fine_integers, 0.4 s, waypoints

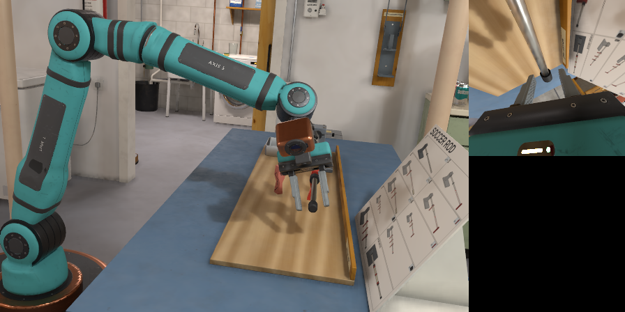R 840 -107 910, 29 -48 -83, 95 6 31, 46. Camera 880 -1003 1264, -22 93 -29, 97 25 6
83991,-10688,90983,18260,17822,-1754,4615

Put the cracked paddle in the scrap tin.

81850,-5325,92975,17218,18551,-2227,4615
